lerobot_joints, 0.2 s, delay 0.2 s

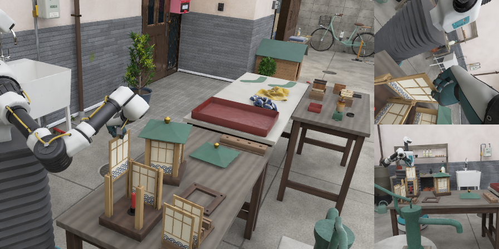R joints 26 71 106 126 -101 -97, 381 -341 1128, 34 31 -89, -56 83 7, 0, tips 15 38 124, 23 53 125, 4 52 125, -10 38 59, -21 40 54. Torso joints 392. Base. Camera -142 -1511 1758, 54 74 -40, 83 -56 8
{"j1.pos": 26.2, "j2.pos": 70.6, "j3.pos": 106.0, "j4.pos": 126.5, "j5.pos": -101.2, "j6.pos": -97.1, "grip.pos": 0, "thumb_x.pos": 15.2, "thumb_y.pos": 37.6, "thumb_z.pos": 123.5, "index_x.pos": 23.3, "index_y.pos": 52.5, "index_z.pos": 124.7, "middle_x.pos": 4.5, "middle_y.pos": 52.1, "middle_z.pos": 124.9, "ring_x.pos": -10.2, "ring_y.pos": 37.6, "ring_z.pos": 58.6, "little_x.pos": -21.5, "little_y.pos": 39.8, "little_z.pos": 54.2, "t1.pos": 392.2, "forward.pos": 0.0, "left.pos": 0.0, "turn_left.pos": 0.0}

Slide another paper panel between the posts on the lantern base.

{"j1.pos": 15.5, "j2.pos": 68.2, "j3.pos": 105.9, "j4.pos": 120.1, "j5.pos": -95.9, "j6.pos": -105.3, "grip.pos": 0, "thumb_x.pos": 18.4, "thumb_y.pos": 60.0, "thumb_z.pos": 113.9, "index_x.pos": 20.9, "index_y.pos": 41.9, "index_z.pos": 119.9, "middle_x.pos": 4.8, "middle_y.pos": 40.9, "middle_z.pos": 118.1, "ring_x.pos": -10.4, "ring_y.pos": 37.4, "ring_z.pos": 58.2, "little_x.pos": -20.4, "little_y.pos": 40.4, "little_z.pos": 55.2, "t1.pos": 392.2, "forward.pos": -0.1, "left.pos": -0.1, "turn_left.pos": 0.0}
